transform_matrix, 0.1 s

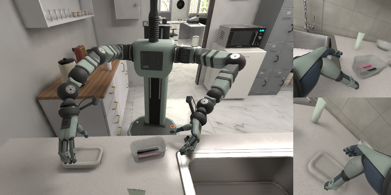R 752 -145 66, 6 20 -98, 98 19 9, 81, tips 13 -16 100, 18 95 101, 3 95 102, -11 96 99. L 643 188 46, 38 -81 -44, -91 -41 -3, 81, tips 13 11 103, 20 -89 104, 5 -89 105, -8 -33 56. Camera 1025 154 486, -82 -17 -55, -20 98 -2
right matrix: -0.201 0.978 0.057 0.752 0.962 0.186 0.199 -0.145 0.184 0.095 -0.978 0.066; gripper: 0.081; thumb: 0.013 -0.016 0.100; index: 0.018 0.095 0.101; middle: 0.003 0.095 0.102; ring: -0.011 0.096 0.099
left matrix: 0.151 -0.913 0.380 0.643 -0.414 -0.407 -0.814 0.188 0.898 -0.035 -0.439 0.046; gripper: 0.081; thumb: 0.013 0.011 0.103; index: 0.020 -0.089 0.104; middle: 0.005 -0.089 0.105; ring: -0.008 -0.033 0.056

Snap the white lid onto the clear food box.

right matrix: -0.201 0.977 0.066 0.761 0.961 0.184 0.205 -0.144 0.188 0.104 -0.977 0.065
left matrix: 0.145 -0.907 0.396 0.647 -0.382 -0.420 -0.823 0.187 0.913 -0.032 -0.407 0.043; thumb: 0.013 0.010 0.103; middle: 0.006 -0.089 0.105; ring: -0.008 -0.034 0.056
